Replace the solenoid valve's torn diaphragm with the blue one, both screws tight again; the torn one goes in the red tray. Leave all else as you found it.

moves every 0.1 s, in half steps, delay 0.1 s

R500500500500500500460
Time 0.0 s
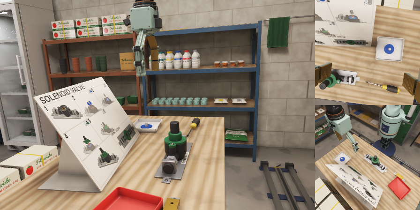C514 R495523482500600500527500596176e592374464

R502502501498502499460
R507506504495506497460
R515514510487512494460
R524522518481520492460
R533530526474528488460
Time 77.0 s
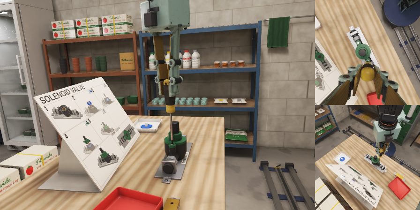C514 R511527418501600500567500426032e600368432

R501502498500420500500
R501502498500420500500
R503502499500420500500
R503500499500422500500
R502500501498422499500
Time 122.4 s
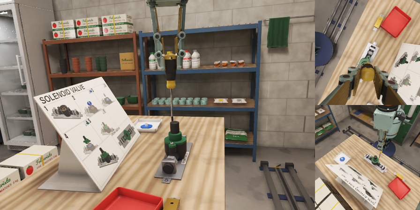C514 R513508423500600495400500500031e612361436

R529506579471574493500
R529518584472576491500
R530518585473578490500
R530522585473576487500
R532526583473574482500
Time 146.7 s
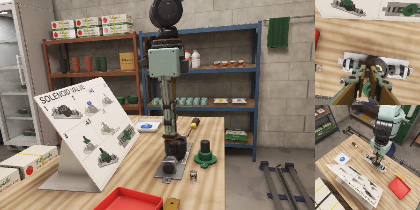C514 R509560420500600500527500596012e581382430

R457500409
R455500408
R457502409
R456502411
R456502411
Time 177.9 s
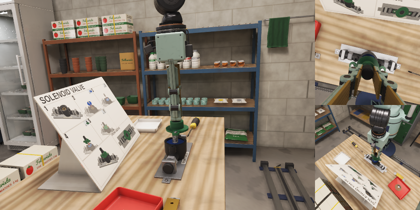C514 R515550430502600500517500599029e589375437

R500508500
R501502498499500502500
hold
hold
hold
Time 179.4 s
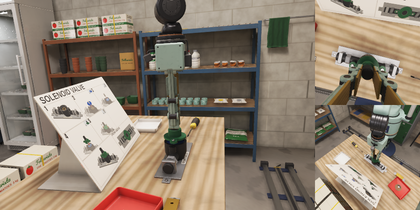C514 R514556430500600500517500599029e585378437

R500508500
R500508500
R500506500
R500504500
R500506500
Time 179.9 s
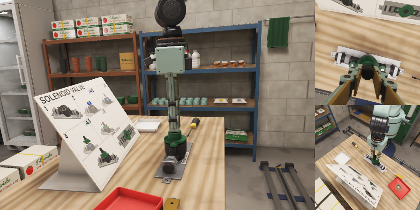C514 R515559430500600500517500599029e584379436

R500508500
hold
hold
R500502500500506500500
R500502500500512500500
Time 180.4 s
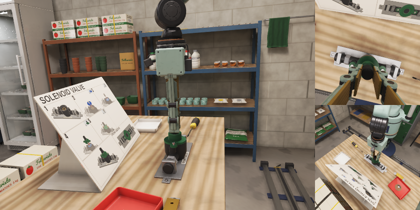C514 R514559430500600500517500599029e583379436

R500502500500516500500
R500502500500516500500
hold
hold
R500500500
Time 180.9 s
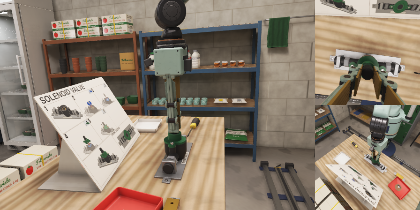C514 R514559430500600500528500596029e583379436

hold
hold
hold
R500500500500500500517
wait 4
R500492500
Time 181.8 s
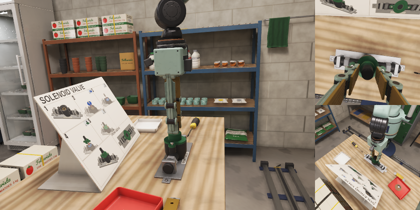C514 R514559430500600500528500596046e583379436

R500482500
R503460502498502499500
R503440507497504498500
R512444529487514494500
R521472555476526486500
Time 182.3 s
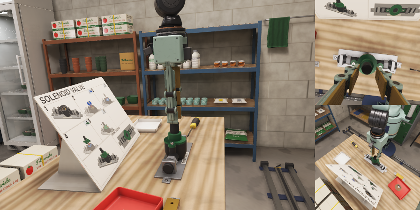C514 R515549431501600498530502595046e589375438

R526498573466534482500
R528514574464536481500
R527518575464536481500
R525516574464536481500
R528512574463536483500
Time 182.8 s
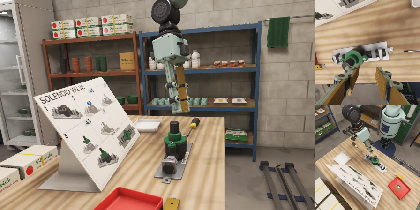C514 R522550450510594466560521577046e587377462

R528508574465536484500
R527506575466536482500
R527504575466534482500
R529508576466534482500
R532508579466534482500
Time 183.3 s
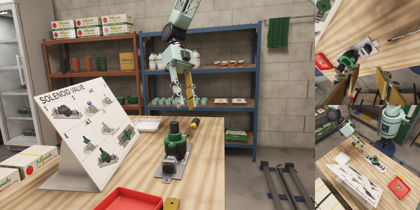C514 R530551470506576435585530543046e584387493

R529510579466534482500
R529512579466534482500
R531518580466536482500
R533524584466536482500
R534534587466534482500
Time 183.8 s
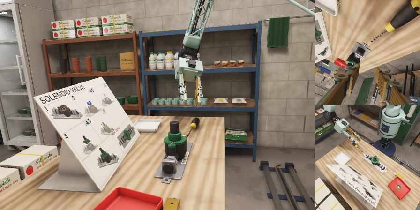C514 R538555493490552415597523502046e587404526

R532542586468532484500
R528546581471530486500
R526546573476526489500
R524542559481522490500
R518534545486516493500
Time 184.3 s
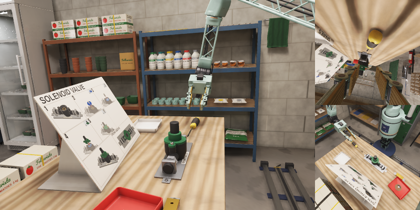C514 R546566515470530409595506471046e596428557

R511524531492510494500
R507514519495506497500
R503506507499504497500
R501502503501502498500
R500500500
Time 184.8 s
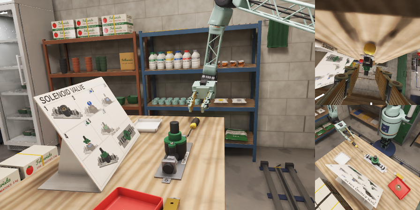C514 R548570521464525410593500463046e600438567

hold
hold
R498504499497500501500
R498510496493500503500
R496522492487498506500
R493532488481498507500
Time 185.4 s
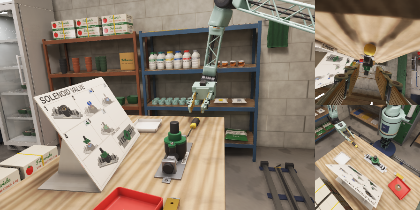C514 R548571521464523410593500463046e600440567

R492542487481498507500
R494542487483500508500
R495540489489502505500
R497534493
R499524497500500500500
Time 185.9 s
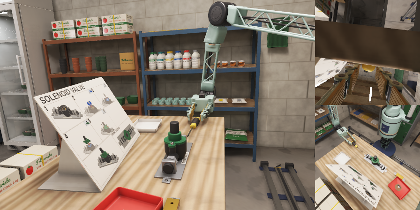C514 R546582518465507407594500465046e594461573

R500518500
R500510500
hold
hold
R500500500500500500460
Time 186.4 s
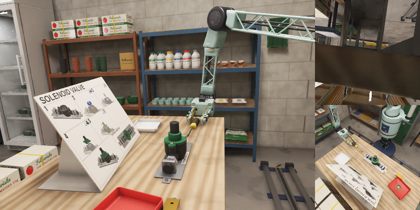C514 R546586517465507407594500465046e593465573

R500500500500500500460
R500500500500500500460
R500500500500500500460
hold
hold
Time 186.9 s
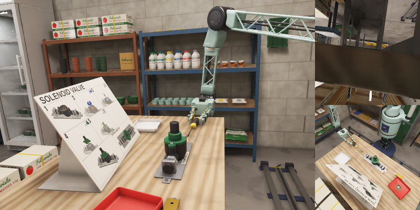C514 R546586517465507407594500465033e593465573

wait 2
R500490500
R498474499503500502500
R499448494512498508500
R498432489522494514500
R495428482533490522500
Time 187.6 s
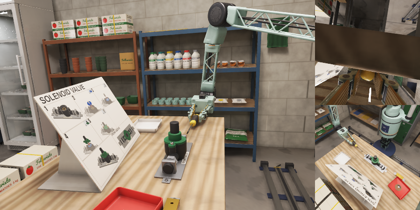C514 R546580517464509407593504465032e594458571

R494434480539486528500
R494438477543482533500
R492440476542480537500
R490438472545476541500
R488438471545468549500
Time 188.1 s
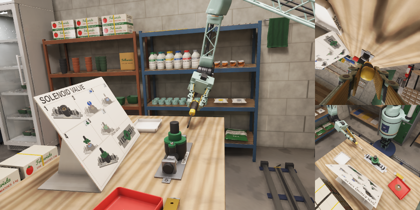C514 R544562511469534411590540484032e597422554

R489440466546460554500
R485446464544454557500
R486452462542450559500
R486456462541446558500
R486454460539444557500
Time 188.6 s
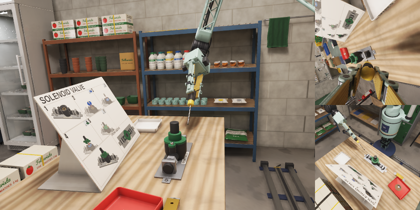C514 R541547502477558422553575539032e601394529

R484454458537442556500
R484456456536440555500
R482458455535438552500
R480460454535434549500
R480462451534430546500
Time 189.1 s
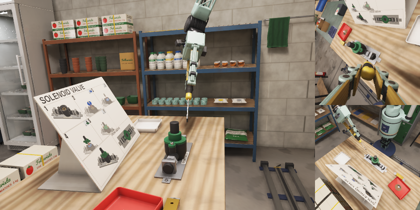C514 R537535490483574435479562576032e606376504

R481466449534428544500
R479466448530428541500
R478468447530426539500
R478472447530424534500
R477474444528422530500
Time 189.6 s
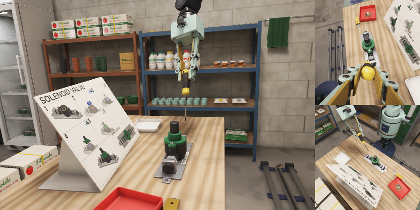C514 R531526476490587452415517549032e612365481

R477476444526420529500
R478478442524416525500
R479480441522416522500
R478484442522416517500
R480486444522416514500
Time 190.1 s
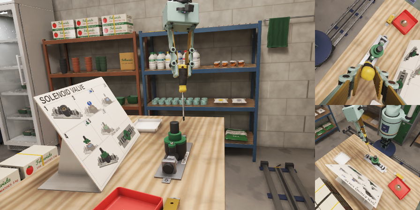C514 R525519461497596472404489473032e614361463

R477488444521418512500
R479490448519420510500
R481492452518428509500
R486492462514442507500
R488494471511456505500
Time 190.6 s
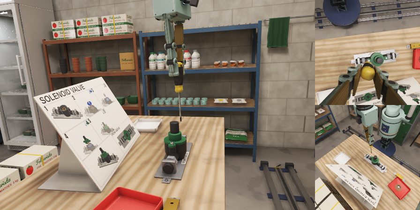C514 R519516446502600493452494412032e612361449

R492496480505472503500
R496498488503484502500
hold
R500498500500498500500
hold
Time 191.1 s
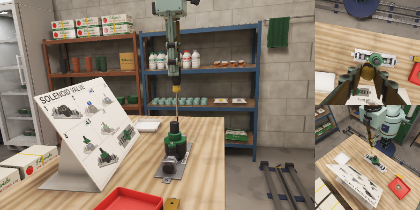C514 R517515441500600500476500403032e612360444

hold
R500510500
R500522500
R497536501
R497542501
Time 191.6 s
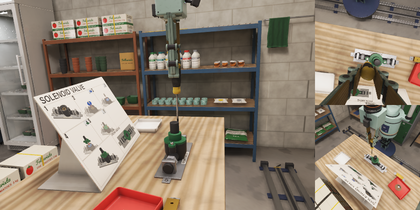C514 R517518441500600500477500403032e611361444

R500536500
R502522501
R502512501
R500510500
R500510500
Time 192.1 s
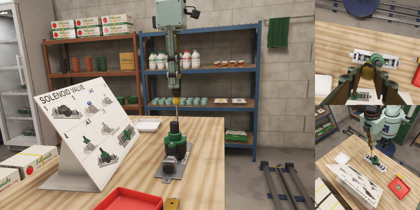C514 R517526441500600499477499403032e606364444

R500514500502504501500
R500514500500534500500
R502514501500566500500
R502512501500580500500
R504512501500580500500
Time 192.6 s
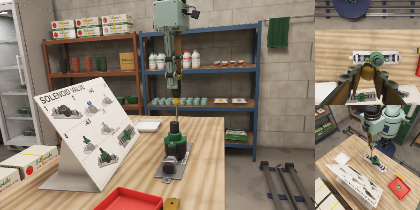C514 R517526441500600500453500412032e606364444

R503512499501580498500
R503512499499580497500
R504512498498580499500
R504512498500580500500
R502512497500580500500
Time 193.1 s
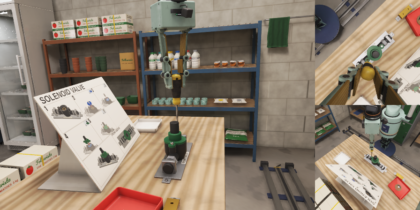C514 R517526441500600500405500469032e606363444

R501512498498580499500
R501512498498578499500
R501512498500578500500
R501512498500580500500
R500512500500580500500
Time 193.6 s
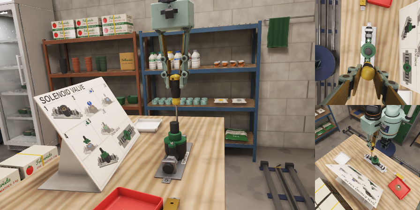C514 R518526441500600501409500542032e606363443

R500512500497580501500
R500512500500580500500
R500512500500580500500
R500512500500580500500
R500512500500580500500
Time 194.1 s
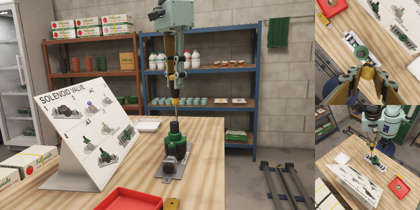C514 R517526441500600500464500593032e606364444

R500512500500578500500
R502512501500578500500
R502512501500580500500
R502512501500580500500
R500512500499580497500
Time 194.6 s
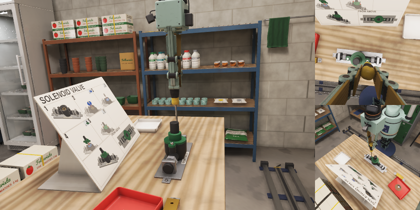C514 R517526441499600500537500593032e606363444

R502512501498580499500
R502512501500580500500
R503512499500580500500
R501512498500580500500
R503512499498578499500
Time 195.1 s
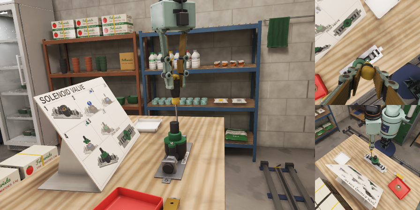C514 R517526442500600500591500542032e606364444

R503512499497578501500
R502512501498580499500
R501512498500580500500
R501512498500580500500
R501512498499580502500
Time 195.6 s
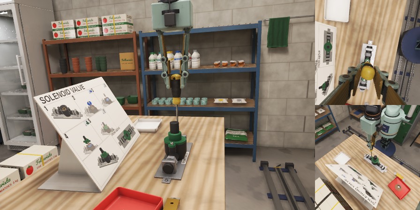C514 R518526442500600501595500468032e606364444

R500512500499580502500
R500512500499578502500
R500512500499576502500
R500512500499570502500
R500512500500548500500
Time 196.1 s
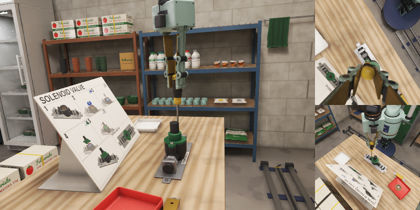C514 R518526441500600500548500412032e606364444

R500512500502520501500
hold
R500512500
hold
R498502499
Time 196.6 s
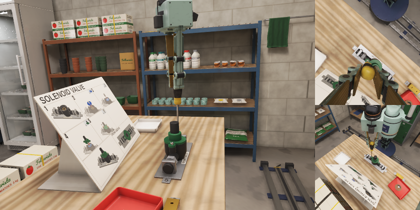C514 R518526441500600500529500404032e606364444

R495490497
R493486496500476500500
R498490496499442502500
R501498498499424502500
R503498499500422500500
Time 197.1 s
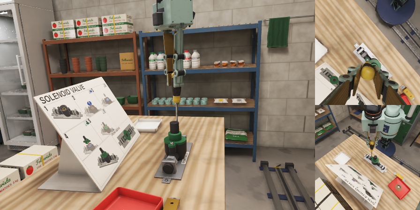C514 R517524441500600500548500412032e607363443

R501498498500422500500
R501500498501420498500
R503500499500420500500
R502500501500422500500
R502500501500422500500
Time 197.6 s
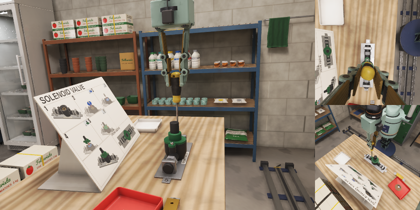C514 R518524440500600500595500470032e608363443

R503500499500420500500
R503500499501420498500
R502500501500420500500
R501502503500420500500
R503500502500422500500
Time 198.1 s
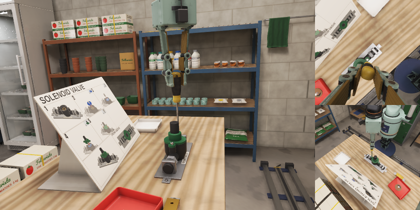C514 R518524440500600500589500545032e608363443

R502500501500422500500
R501500503501420498500
R501500503501420498500
R499500502500420500500
R499500502500420500500
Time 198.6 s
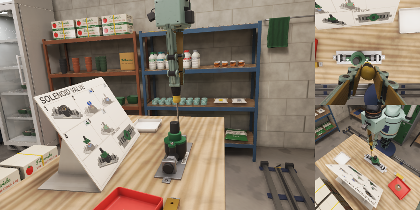C514 R519524441500600500533500594032e608363443

R501500503500420500500
R501500503500420500500
R499500502500422500500
R497500501500422500500
R499500502500420500500
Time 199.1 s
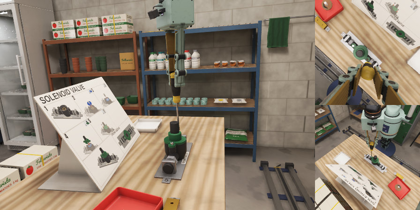C514 R518524442500600500458500591032e608363444

R499500502500420500500
R499500502500420500500
R497500501500420500500
R497500501500420500500
R497502501500420500500
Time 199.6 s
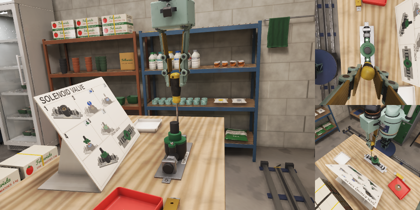C514 R518525442500600500407500536032e607363444

R498500499500420500500
R498500499500422500500
R498500499500422500500
R498500499500422500500
R498500499500428500500
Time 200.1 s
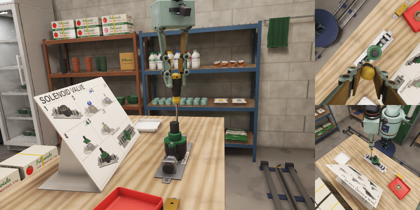C514 R517525442500600500408500461032e607363444

R498500499500444500500
R498500499500472500500
hold
hold
R499500502499498502500
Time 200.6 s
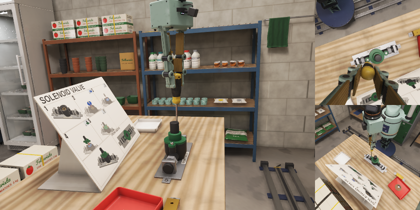C514 R517525441500600500431500428032e606363444

R499502502
R500504500
R500506500500506500500
R500508500500534500500
R502510501498564499500
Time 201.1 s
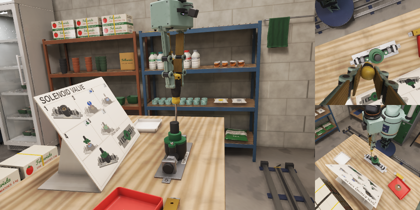C514 R517525442499600500430500428032e606363444

R502512501498578499500
R503512502500580500500
R503512499500582500500
R503512499500582500500
R503512499500582500500
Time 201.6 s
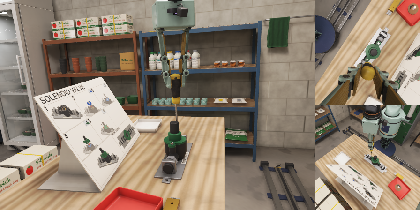C514 R517525442500600500401500490032e606363444

R503512499497580501500
R503512499497580501500
R503512499500582500500
R501512498500582500500
R501512498500580500500
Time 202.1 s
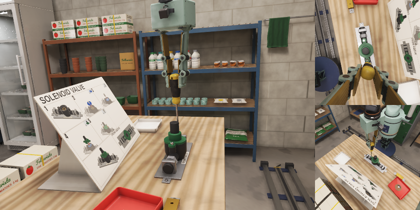C514 R518525442500600500421500562032e607363444

R500512500500580500500
R500512500500582500500
R500512500500582500500
R503512499500582500500
R503512499500582500500
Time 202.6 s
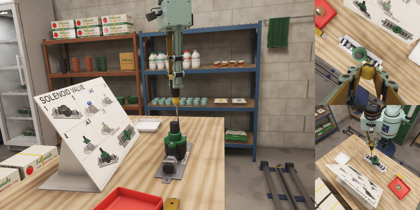C514 R518525441500600500486500599032e607363444

R503512499500580500500
R500512500500580500500
R501512498500582500500
R501512498500582500500
R503512499498582499500
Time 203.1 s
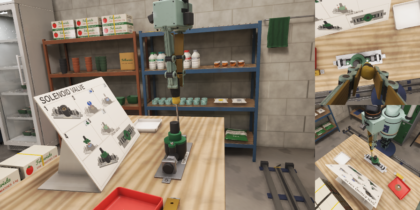C514 R518526441499600500559500581032e607363444

R503512499498580499500
R501512498498580499500
R501512498498582499500
R501512498498582499500
R501512498497580501500
